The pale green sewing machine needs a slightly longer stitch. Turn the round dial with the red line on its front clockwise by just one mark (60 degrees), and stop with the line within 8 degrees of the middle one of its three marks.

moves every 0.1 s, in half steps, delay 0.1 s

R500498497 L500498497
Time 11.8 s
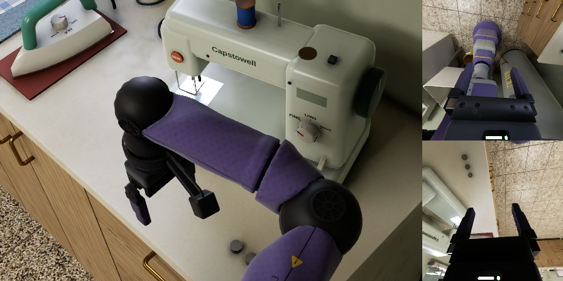C552 R471689378500600500429500429068e516654346 L419686320500600500571500571068e381648280

R504504502503498495500
R512512511508494488500 L500500494
R521518521511490480500
R526526530516486473500
R530530538519484467500 L500498497
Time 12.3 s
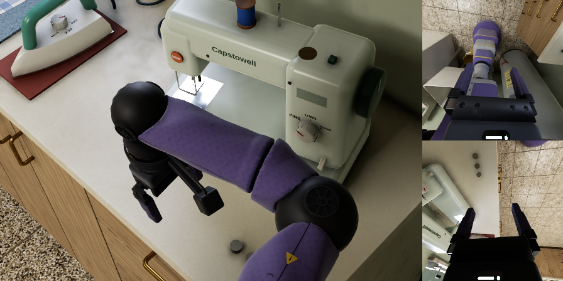C552 R474693382512599507434513426068e515653347 L419687320500600500571500571068e381648280

R534532542522482465500
R537532542522482462500
R537530542522482462500e484508512
R535528541521482463500e484514512
R534528539521482463500e485514510
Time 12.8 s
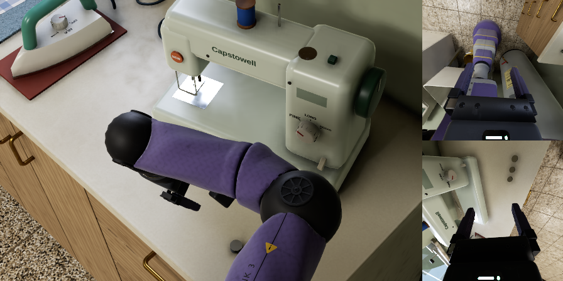C552 R484702395541586529458547422068e512654349 L419686320500600500571500571068e381648280

R534528539521482463500e481512511
R536526538522482462500e484518512
R536524535522480462500e485524507 Le503502503
R536524532521478460500e484524506
R538524531521478460500e482524507
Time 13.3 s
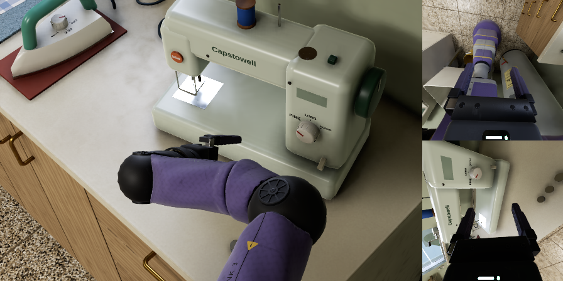C552 R494710406560559553493570429068e508659351 L419686321500600500571500571068e381648280

R536524527521478463500e484528506
R535522522521478463500e487530503
R537518518519478464500e493532501
R537514513518478466500e494532500
R536512508519478467500e497528497
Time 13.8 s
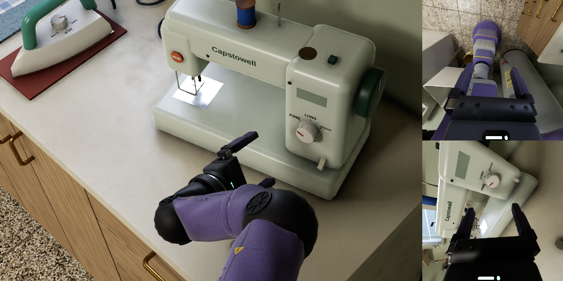C552 R504717414562525574533578446068e506666352 L419687320500600500571500571068e381648280

R534510502516480470500e499526496
R530506501512482474500e505524493
R524502497507486481500e502514496
R517502496504490486500e500510497
R509500495502494493500
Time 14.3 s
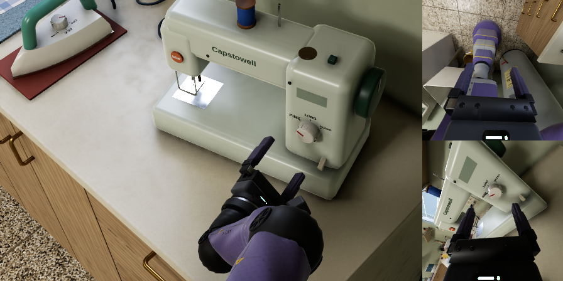C552 R512719415552502585559572463068e508672350 L419686320500600500571500571068e381648280

R503498497500498497500
hold
hold
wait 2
R500496494
R501494492
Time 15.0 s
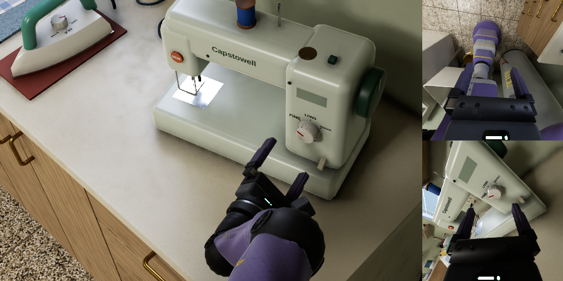C552 R513720415551500586561571464068e508672350 L419686320500600500571500571068e381648280

hold
hold
hold
R509500508
R520504523503500500493
R526504533
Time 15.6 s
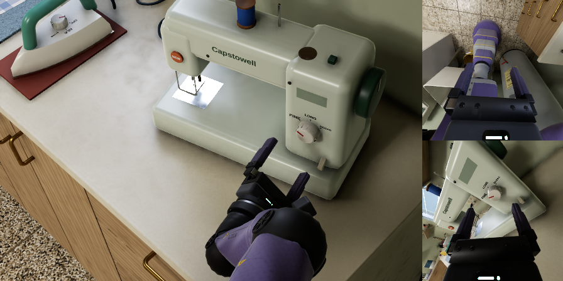C552 R514719416551500586561571464068e508672350 L419686320500600500571500571068e381648280

R527500537500498500486
R524498537
R520496533500500500497
R514496522
R509496513
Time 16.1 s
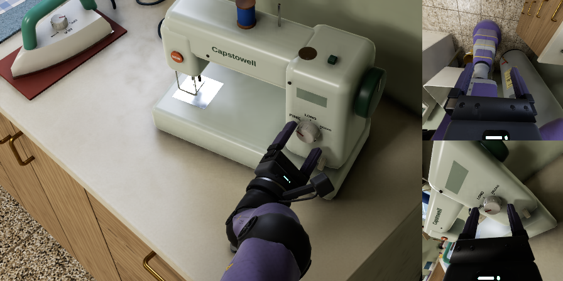C552 R521720427550499586561571465051e504676351 L419686320500600500571500571068e381648280

hold
hold
hold
R502494496500500500460
R502496496500500500460
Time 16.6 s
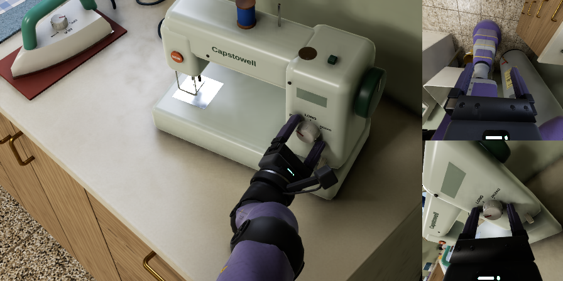C552 R522720429550500586561571465051e503678351 L419686320500600500571500571068e381648280

R499496496500500500460
R498496494500500500460
R499496496501500502465
hold
hold
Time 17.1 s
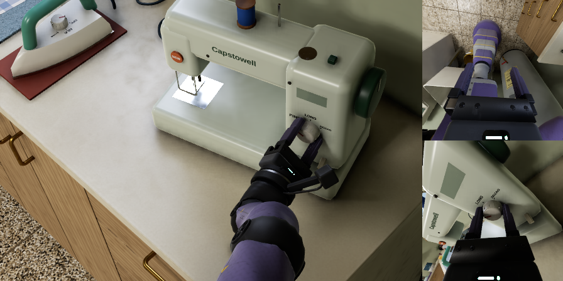C552 R522720429550500586561571465035e503678351 L419686320500600500571500571068e381648280

R500496494505500509500
R500496494513500521500
R500496494520500533500
R499496496527500543500
R499496496528500547500
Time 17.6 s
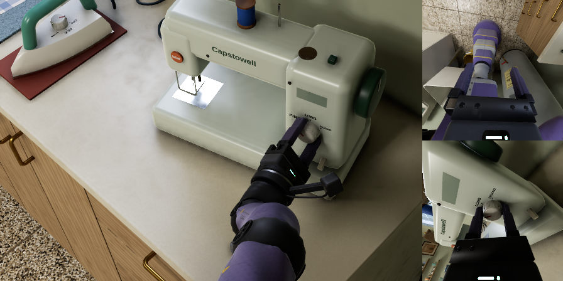C552 R522720429550500586545585474035e503678350 L419686320500600500571500571068e381648280

R499496496528498547500
R499496496528498547500
R499496496528500547500
R499496496528500547500
R499496496528500544500
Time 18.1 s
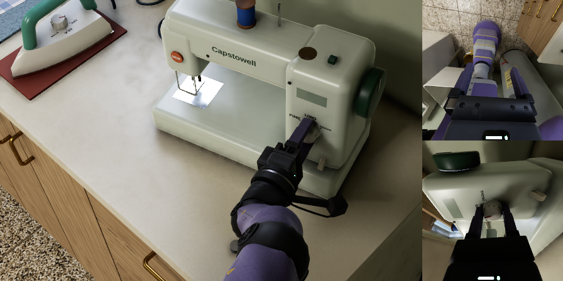C552 R522721429550500586502600499035e504679350 L419686320500600500571500571068e381648280

R499496496522500534500
R499496496515500524500
R499496496508500512500
R499496496503500503500
hold
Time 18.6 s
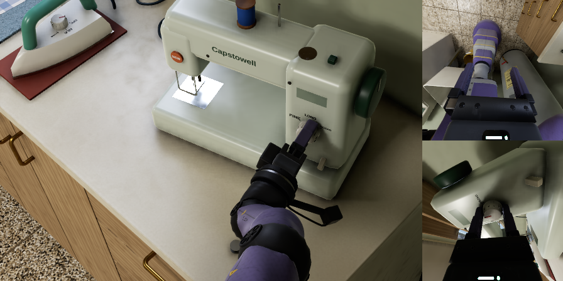C552 R522721429551500586477596513035e504679349 L419686320500600500571500571068e381648280

hold
R499496496500500500516
hold
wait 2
R500496494
hold
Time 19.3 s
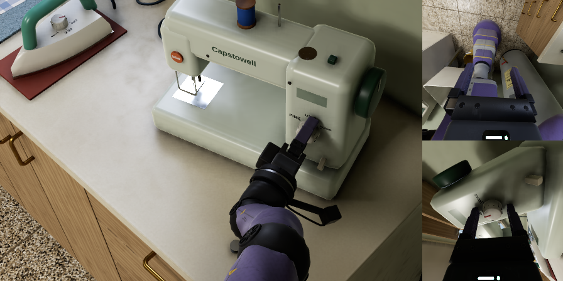C552 R522721429551500586477596514051e504679349 L419686321500600500571500571068e381648280

R497496487502498499517e494494502
R489496475
R480496462500500500500
R471496446
R467496438
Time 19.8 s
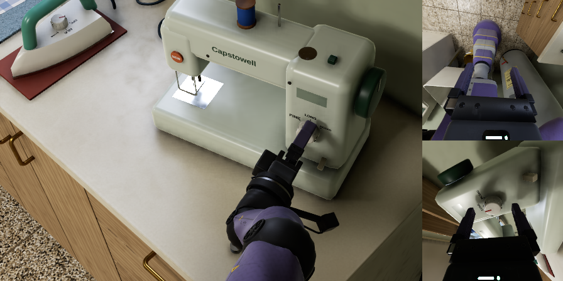C552 R519721425550500587477596514068e506676349 L419686320500600500571500571068e381648280

R467498438
R470498447
R479498460
R486498475
hold
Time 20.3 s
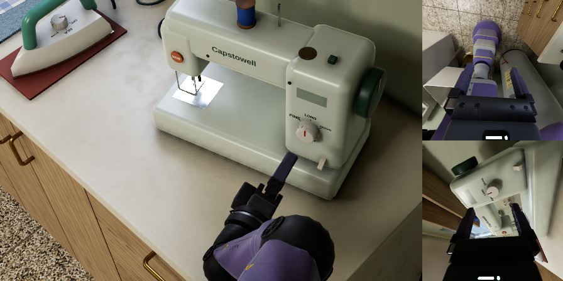C552 R511720410550500587477596513068e511673348 L419686320500600500571500571068e381648280

hold
hold
hold
hold
hold
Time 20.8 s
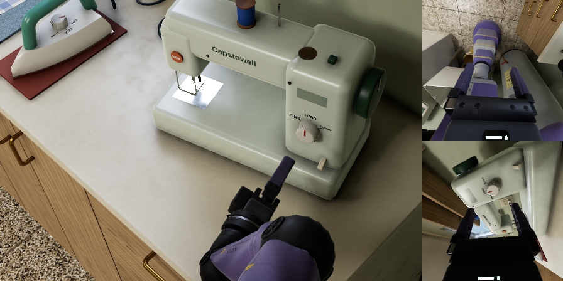C552 R511720410550500587477596514068e511674348 L419686320500600500571500571068e381648280

hold
hold
hold
hold
hold
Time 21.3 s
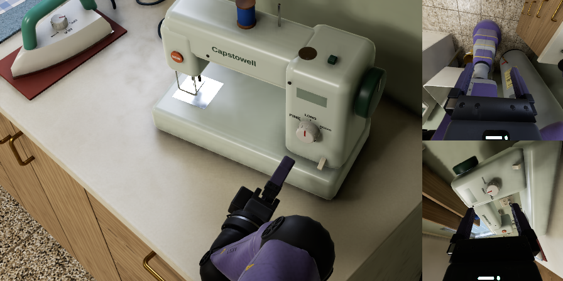C552 R511720410550500587477596513068e511674348 L419686320500600500571500571068e381648280

done
